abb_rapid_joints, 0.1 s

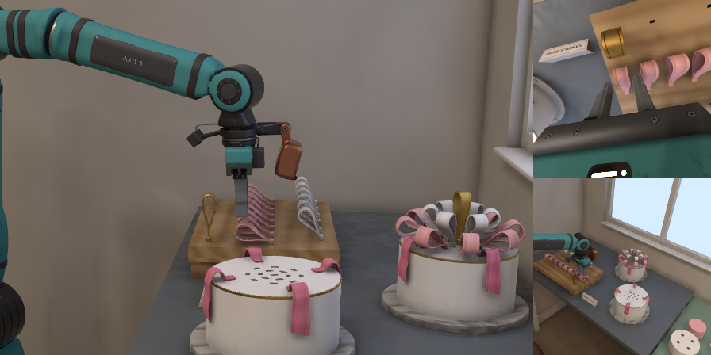R joints 36 -4 107 1 74 -16, 525 -327 133, 6 -2 -100, 33 94 0, 33. Base. Camera 38 -1865 521, 32 93 -20, 95 -32 3
MoveAbsJ [35.6,-3.7,106.5,1.2,73.6,-16.4], vmax, fine, tool0;
g_MoveTo 33.2;
Set_base [0.0,0.0,0.0];

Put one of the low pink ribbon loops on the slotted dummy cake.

MoveAbsJ [35.6,-3.4,108.1,1.3,71.7,-16.5], vmax, fine, tool0;
Set_base [0.1,0.0,0.0];
